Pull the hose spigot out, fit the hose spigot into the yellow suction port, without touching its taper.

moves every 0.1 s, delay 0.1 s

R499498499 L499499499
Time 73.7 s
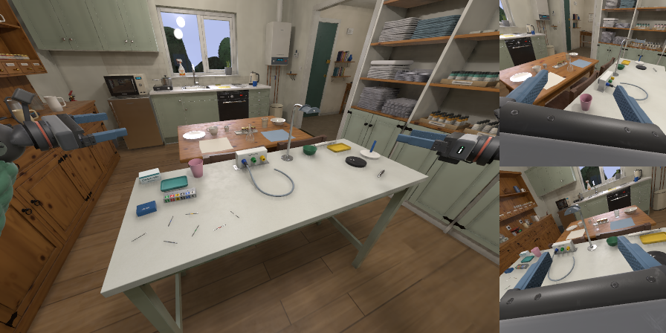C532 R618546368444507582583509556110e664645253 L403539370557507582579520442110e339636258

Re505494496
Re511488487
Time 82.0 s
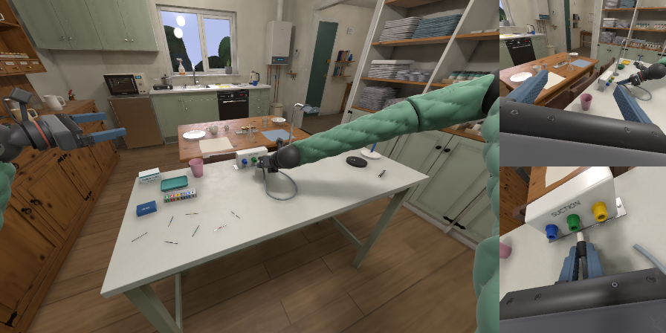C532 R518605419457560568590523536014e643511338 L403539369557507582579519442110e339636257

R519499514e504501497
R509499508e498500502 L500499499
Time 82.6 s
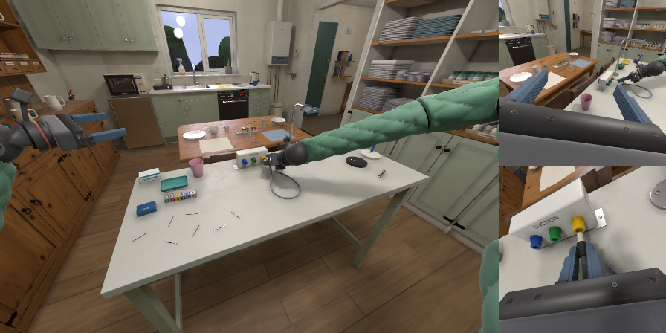C532 R523606423458560568590523536014e645511336 L403539369557507582579519442110e340636257

hold
hold
R500498499
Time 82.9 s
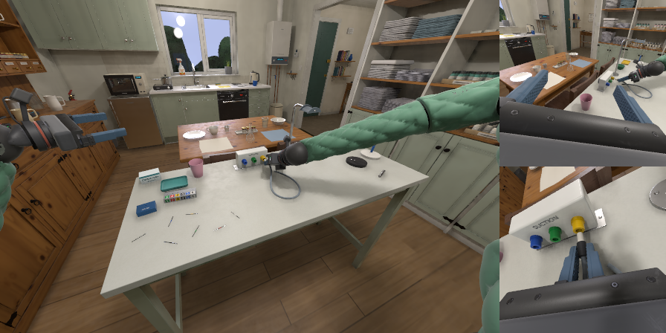C532 R523605423458560568590523536014e645511336 L403539369557507582579519442110e340636257

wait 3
R499499501
R498499503
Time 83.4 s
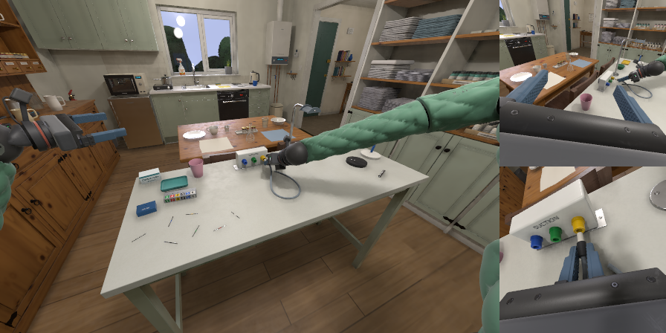C532 R523605423458560568590523536014e645511336 L403539369557507582579519442110e340636257

R498499504
R498498504
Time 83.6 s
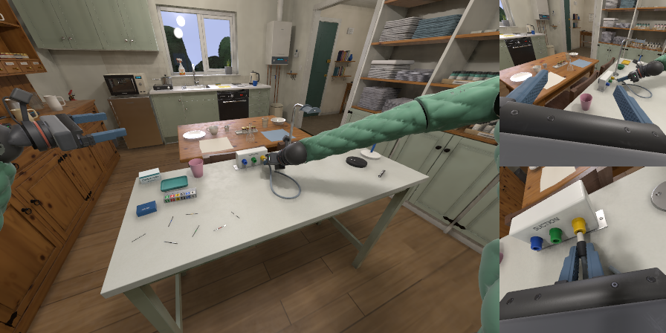C532 R522606424458560568590523536014e644511337 L403539369557507582579519442110e340636257

R498498504
R498498504
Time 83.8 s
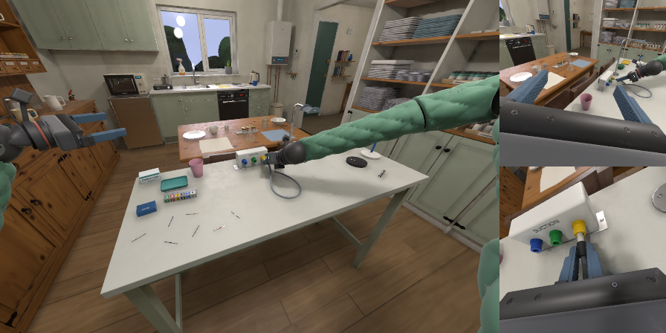C532 R522606425458560568590523536014e644510337 L403539369557507582579519442110e340636257

hold
R499498501501500500500
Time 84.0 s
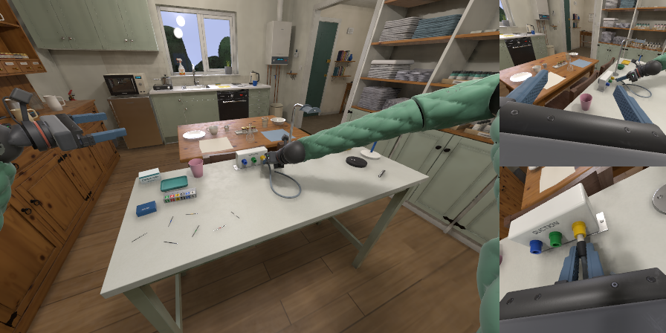C532 R521606426458561567590523536014e643510338 L403539369557507582579519442110e339636257

hold
hold
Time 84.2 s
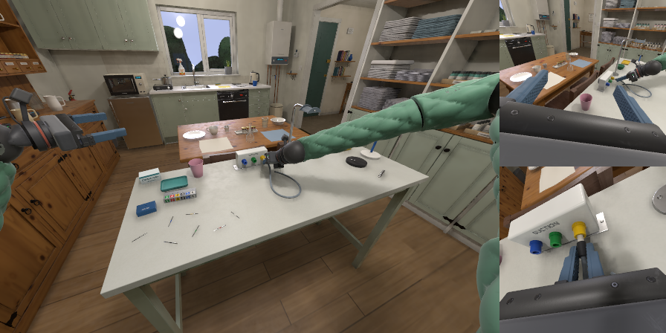C532 R521606426458560568591522536014e643510338 L403539369557507582579519442110e339636257

R498498504
R497498507
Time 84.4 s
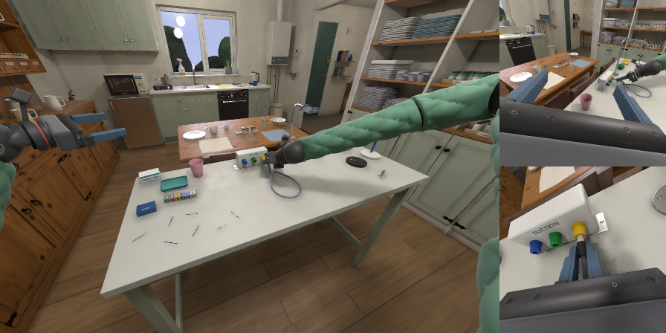C532 R521606426458560568591522536014e643510338 L403539369557507582579519442110e339636257

R496498508
R496498507
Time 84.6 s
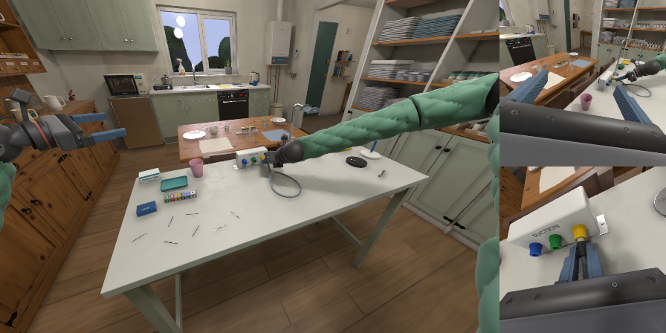C532 R521606428458561568591522536014e642510339 L403539369557507582579519442110e339636257

R496498509
R496498510
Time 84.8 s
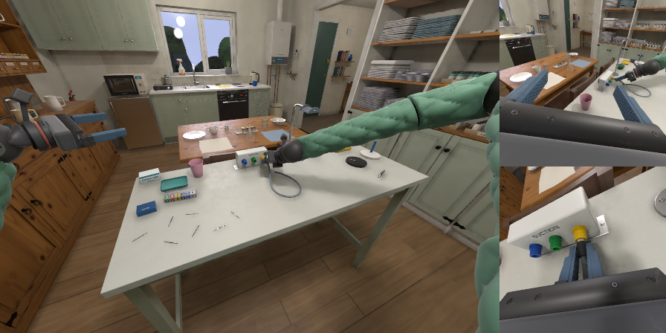C532 R520606429458561567591522536014e641510340 L403539369557507582579520442110e339636258

hold
hold
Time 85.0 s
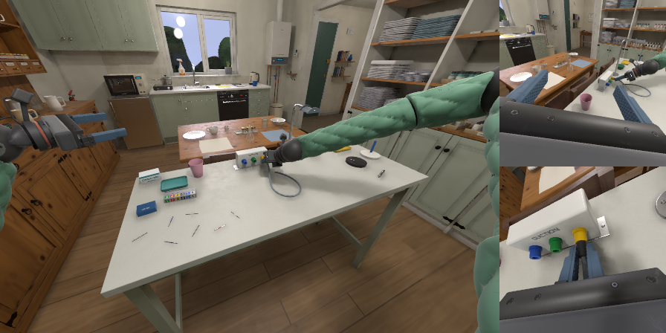C532 R520606429458561567590522536014e640510340 L403539369557507582579519442110e339636258

R498498504
R499498501
R500498499
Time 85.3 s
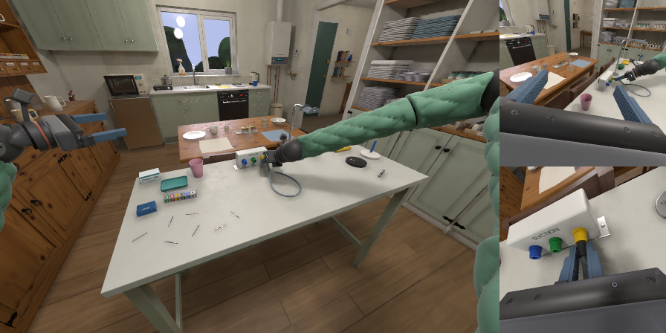C532 R520606429458561567591522536014e641510340 L403539369557507582579519442110e339636257

R500498498
hold
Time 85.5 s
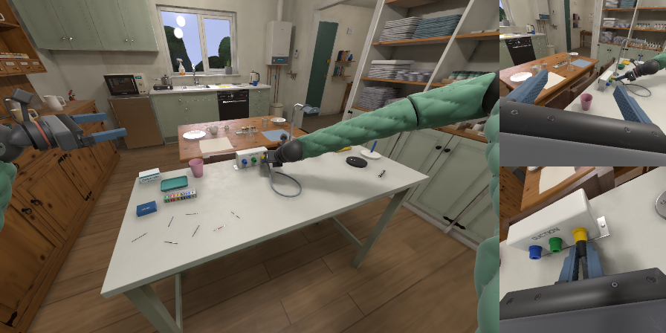C532 R521606428458560568591522536014e642510339 L403539369557507582579519442110e340636257

hold
R500498498500499500532
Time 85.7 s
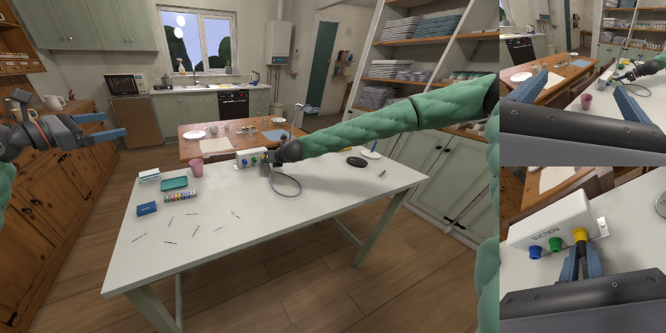C532 R521606428458560568591522536014e642511339 L403539369557507582579519442110e339636257

Re494499504
hold
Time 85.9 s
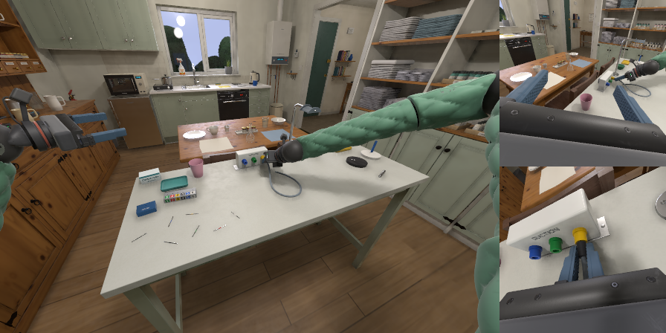C532 R521606428458560568590522536027e641510339 L403539369557507582579519442110e340636257

hold
hold
